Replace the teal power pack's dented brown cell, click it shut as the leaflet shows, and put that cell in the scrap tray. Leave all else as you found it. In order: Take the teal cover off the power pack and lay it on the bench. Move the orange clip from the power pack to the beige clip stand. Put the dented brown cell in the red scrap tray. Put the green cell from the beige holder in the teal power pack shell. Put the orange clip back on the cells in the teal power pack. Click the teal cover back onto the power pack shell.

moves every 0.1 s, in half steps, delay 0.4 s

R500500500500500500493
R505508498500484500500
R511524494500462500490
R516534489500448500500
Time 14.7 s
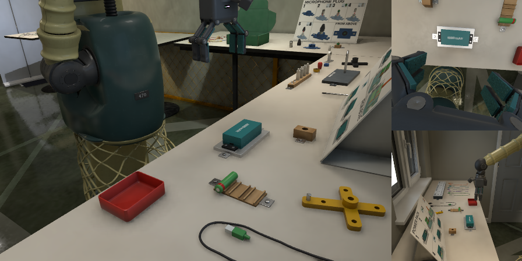C526 R512542442500600500422500438112e413437490

R519534491500444500494
R519534491500442500500
R517534490500444500493
R517536492500444500500
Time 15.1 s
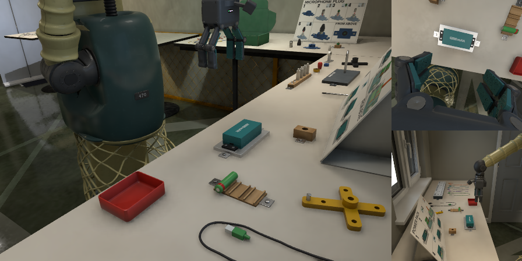C526 R514546441499600500435500424098e413438485

R517536492498444499494
R517536492499444497500
R514536493501444498500
R512536492500444500497
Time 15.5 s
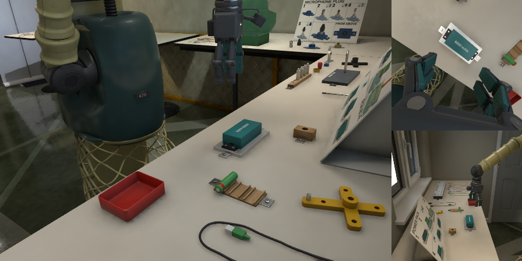C526 R518553439499600500474500403085e414443471

R514536493500442500500
R514536493500444500500e505536439
R511536494500446500500
R511538496501444498500
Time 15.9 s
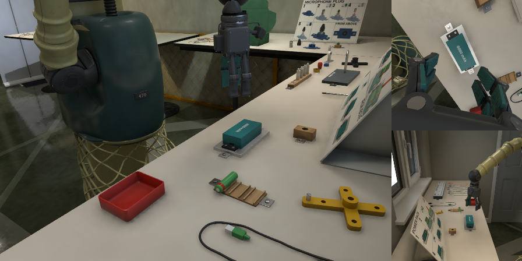C526 R521561437500600500518500402077e416449458

R510538498499444497500
R506540496498458499500
R503540497500478500500
R502528501500492500500
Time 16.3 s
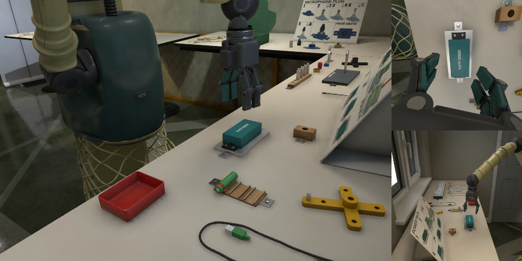C526 R524570436499600500558500418076e417457445

R500512500
hold
hold
R502504501
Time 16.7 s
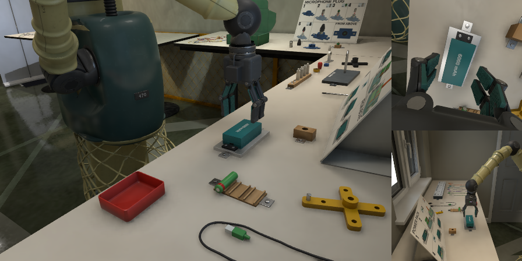C526 R525578435500600500578500437076e419463438

R502520501
R502538501500498500500
R502542501
R500534500
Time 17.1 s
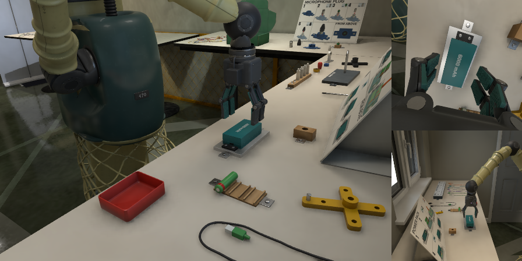C526 R525579435500600500578500437076e420464437

R498522499
hold
hold
R501498503500500500468
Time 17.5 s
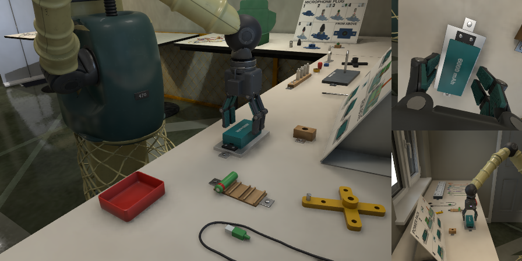C526 R526587435500600500578500438076e423466436

hold
hold
R500500500
hold
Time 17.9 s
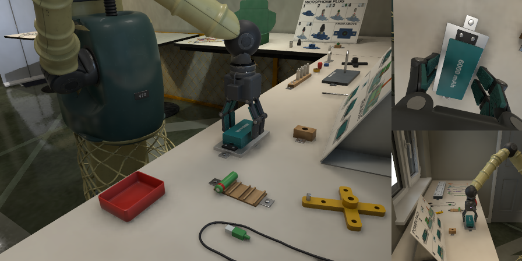C526 R526589435500600500578500438076e424467436

hold
R500492500
R500480500e488498497
R500464500
R502462496
R519466482
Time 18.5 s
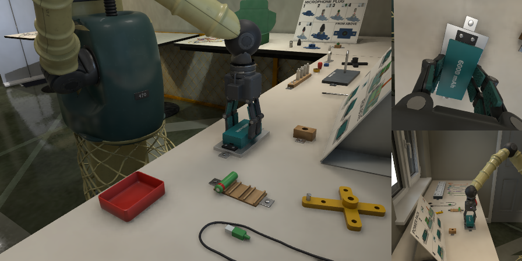C526 R526589435500600500578500438055e424467436

R538474466
R554488451
R564500443
R564520443
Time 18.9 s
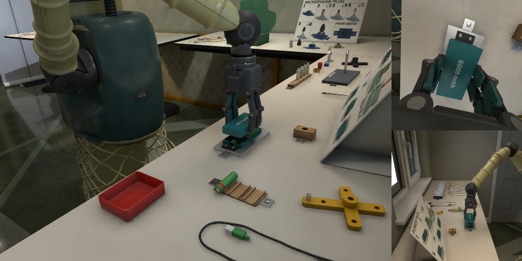C526 R526583435500600500578500438055e421465436

R556540450
R537554466e539544480
R518558484
R505548493
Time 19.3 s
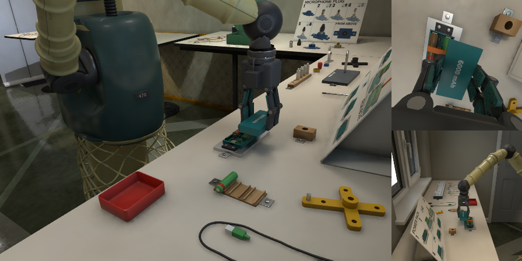C526 R537579425499600501578501438055e428471433

R500534500
R499516502
hold
R500502500
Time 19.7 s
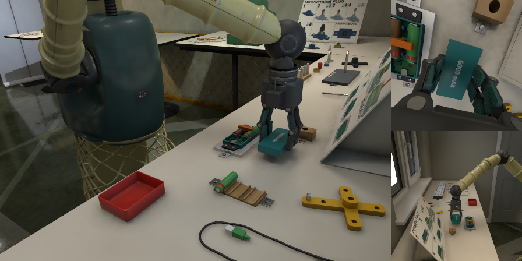C526 R545590417499600500578501437055e438480429

hold
R500502500500500500515
R500500500
hold
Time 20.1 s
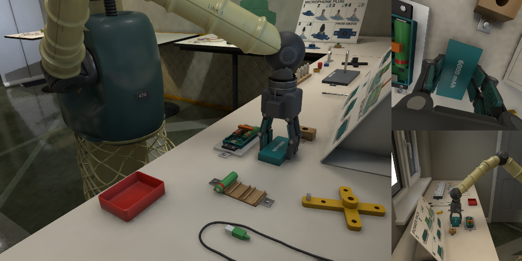C526 R546594417500600500578500438055e439482429

hold
hold
hold
R500480500
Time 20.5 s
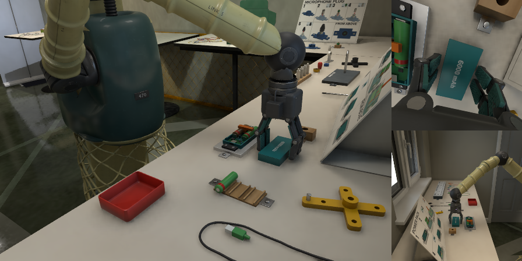C526 R546594416500600500578500438070e439482429

R499458502
R492442508
R481438518500500500493
R461446535
R441460555500500500488e443452517
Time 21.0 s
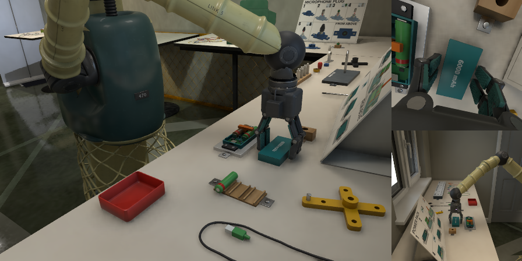C526 R546593416500600500578500438070e439481429

R436482562e444458515
R438498558e454466515
R452508547
R466512533
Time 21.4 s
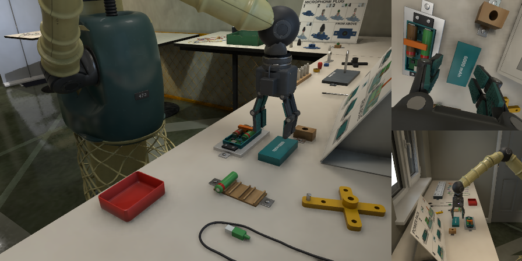C526 R541580421500600500578500437063e432473433

R483510514
R496504505
hold
hold
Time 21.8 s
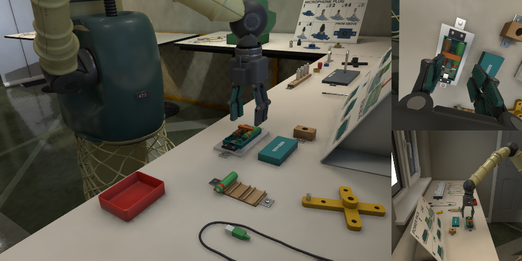C526 R528579433501600499578499438058e421465436

R502516501
R501532503
R501534503
R502528501
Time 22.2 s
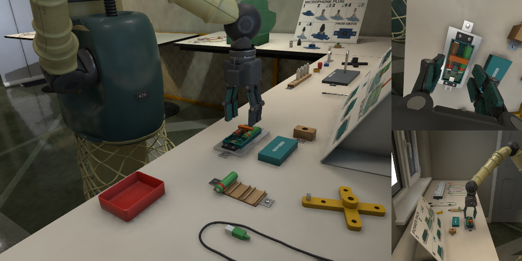C526 R526580435500600500578500438058e420464437

R500516500
R500506500
R500500500
R500500500500500500475
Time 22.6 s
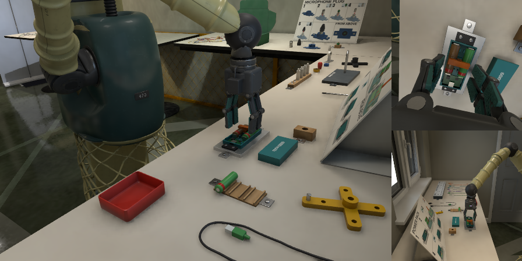C526 R526586436500600500578500438058e423466436

hold
hold
hold
hold
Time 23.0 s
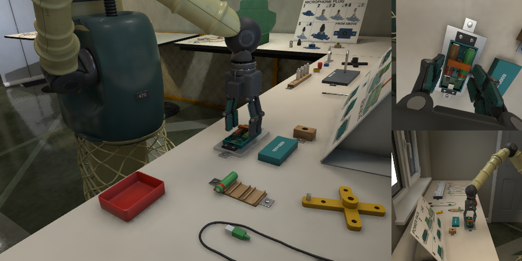C526 R526587435500600500578500438058e424466436

hold
R500490500
R500480500
R499470502
R504466502
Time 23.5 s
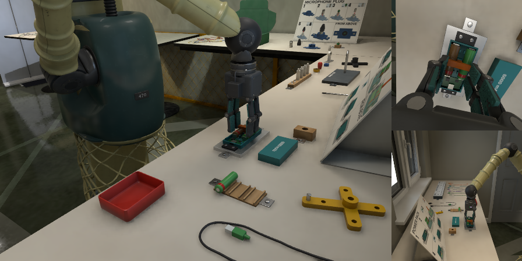C526 R526587435500600500578500438043e424467436

R527468498
R551474498
R575486497
R589494495e569534501
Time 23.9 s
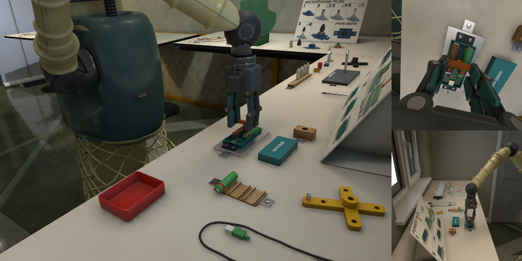C526 R526583435500600500578500438043e422465437

R592500494500500500500
R591502496
R587502496
R578504496
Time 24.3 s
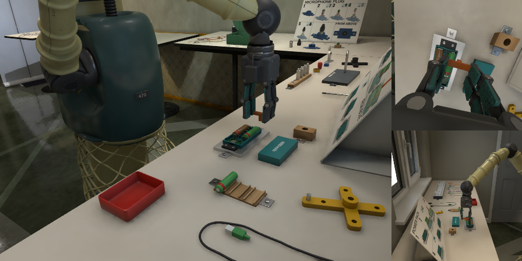C526 R539578435500600500578500438043e429467438

R558510497
R538516499
R518510499
hold
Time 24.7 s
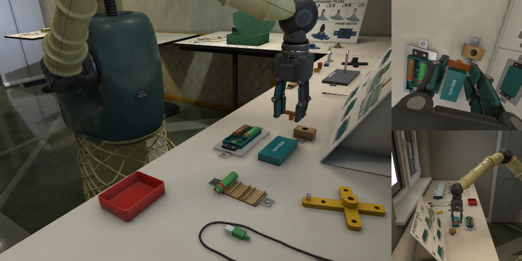C526 R558578433499600501578501437043e445476440

R500498500
hold
R502502501
R501512503
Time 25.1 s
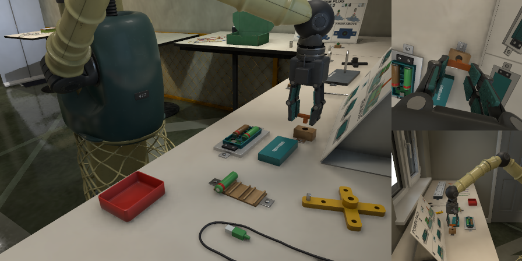C526 R566581433499600500578501437043e453481441

R501520503
R501526503
R500526500
R500524500
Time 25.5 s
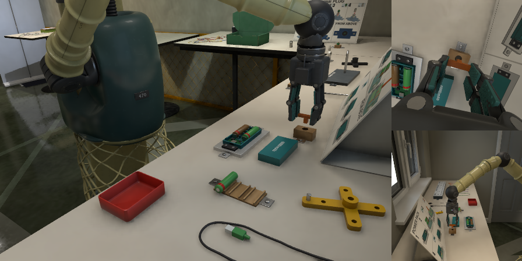C526 R566581433500600500578500438043e453481441

R500520500
R500512500
hold
hold
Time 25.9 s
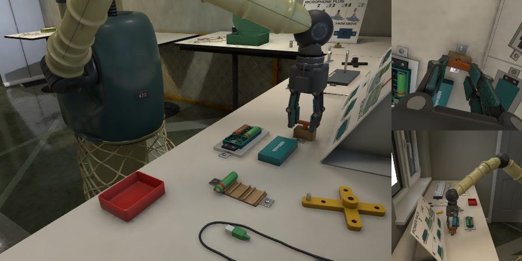C526 R566586433500600500578500438043e455483441

hold
R500500500500500500514
R500500500500500500511
hold
hold
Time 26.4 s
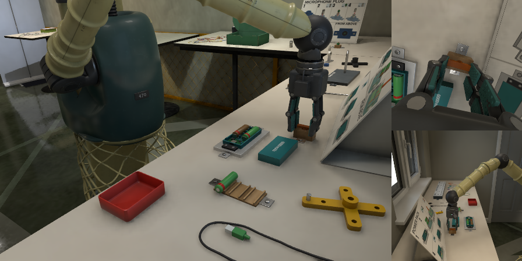C526 R566589433500600500578500437043e455484440

hold
hold
R500484500
R495468502500500500495
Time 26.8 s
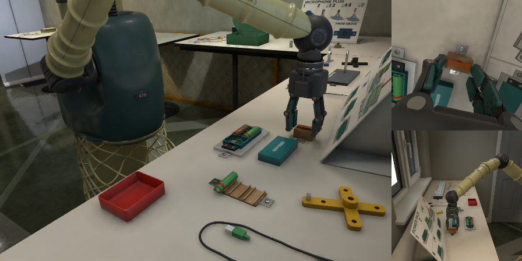C526 R566589433500600500578500437054e456484440

R473460506499500497500
R450464509499500497486e448460495
R426476514e434454491
R410490518498500499484e424450494
R403496519498500499500
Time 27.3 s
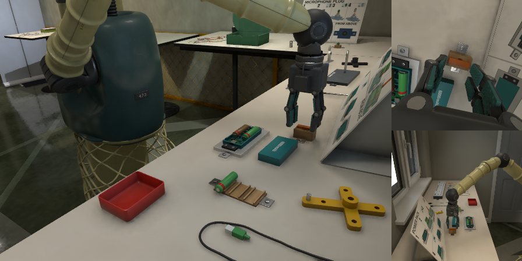C526 R565584434500600500578500438049e454483441

R401498518498500499497
R408504517
R419508517500500500500
R438516513
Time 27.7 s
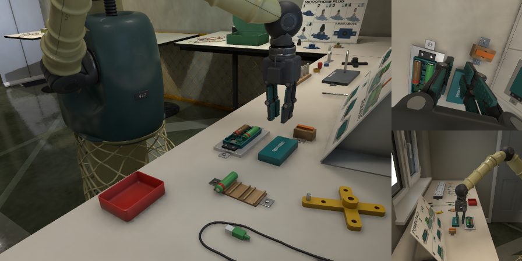C526 R548580437502600498578497438021e440472440

R460522507
R483518504
R497504503
R499498502
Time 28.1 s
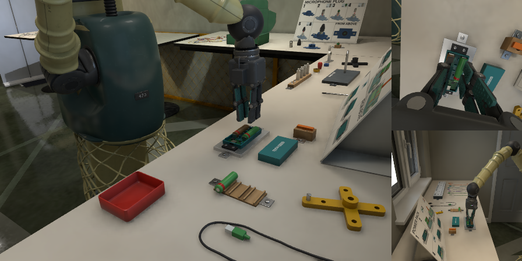C526 R529581441504600497578495438021e424463441

hold
R500502500
R503512499
R503522499
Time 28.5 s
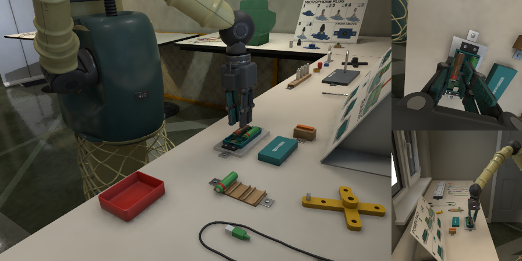C526 R525584441503600497578496438021e422462440

R501524498
R498520499
R500514500
R502512501
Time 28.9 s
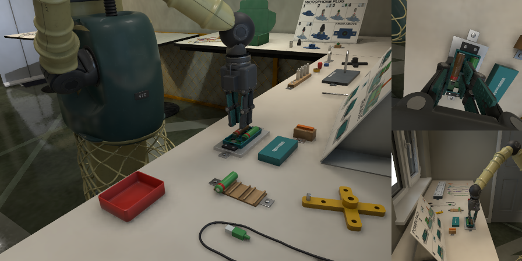C526 R525586441503600498578496438021e422462440

hold
R500508500502500501490
R500508500502500501488
hold
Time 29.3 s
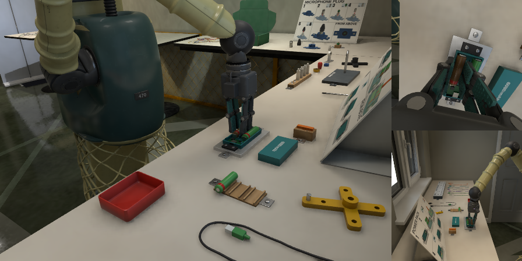C526 R525589441503600498578496437021e424464440

hold
hold
hold
R499494502
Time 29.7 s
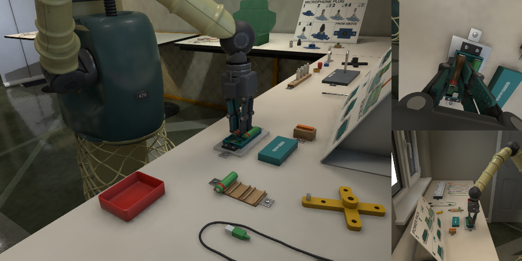C526 R525589441503600498578496437017e424464439

R502480501
R502466501
R496458498
R479460482e461490490
R462466462e445494481
R442476442e432496475
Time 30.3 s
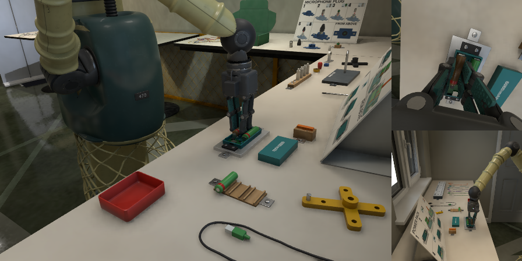C526 R525587441502600498578497437016e424464440

R432490431e428502471
R428498425e425506468
R427500427e428508471
R428498430e429508474
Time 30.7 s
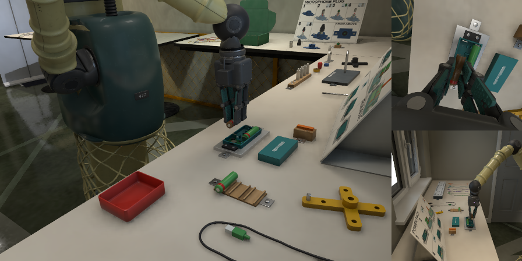C526 R519579435503600498578497438016e415461438

R427498427e428510475
R427500427e430512476
R429500428e431516479
R428500425e430518481
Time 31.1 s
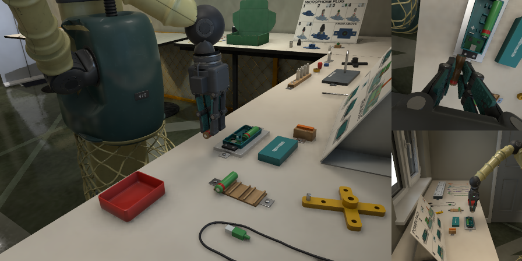C526 R503579419503600499578497437016e398463431

R427500427e431518483
R427498427e433518484
R427500427e434520487
R432502431e442522488
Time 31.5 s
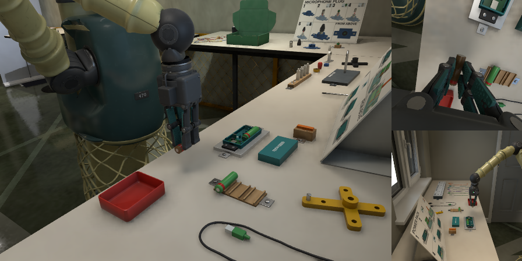C526 R487579402503600499578497437016e382466425

R436504436e447522490
R451510451e463518491
R470516468497500501500e480514491
R487512484
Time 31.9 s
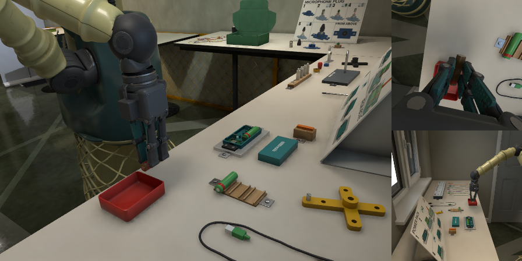C526 R470579386503600499578497438016e366471421

hold
hold
hold
hold
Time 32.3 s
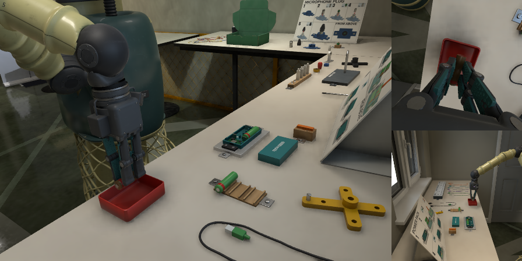C526 R461582376503600498578497438016e357475419

hold
R501512503
R501528503
R500536500
R500538500
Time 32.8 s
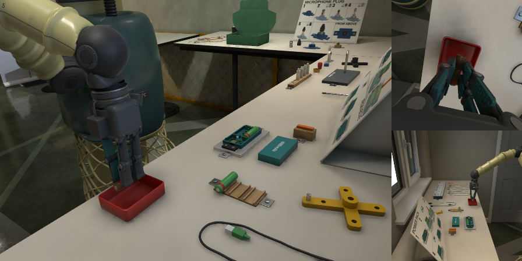C526 R461582376503600498578496438016e357475419

R500532500
R500522500
R501510503
hold
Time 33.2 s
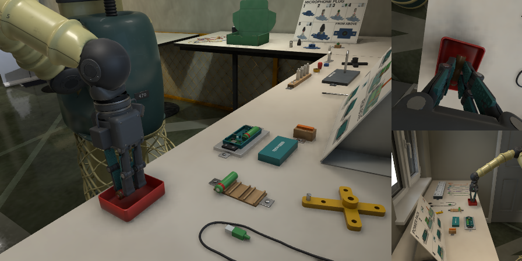C526 R461588376503600498578497437016e359476417

hold
R500504500
R500504500500500500515
R500502500500500500509
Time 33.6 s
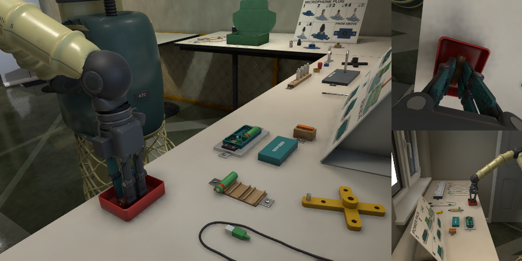C526 R461592376503600498578496437016e360478416

hold
hold
hold
hold
hold
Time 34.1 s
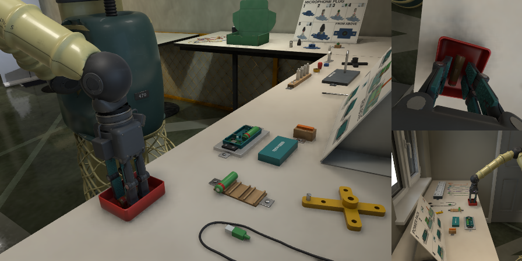C526 R461593376503600498578496437031e360478416

hold
hold
R500496500
R500478500
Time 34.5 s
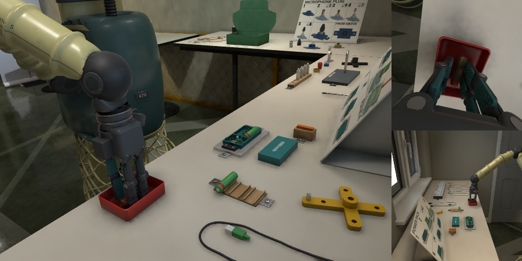C526 R461592376503600498578496437026e360478416

R504458502500500500504
R522450505e505488509
R543454507500500500503e526488505
R567470511e556488502
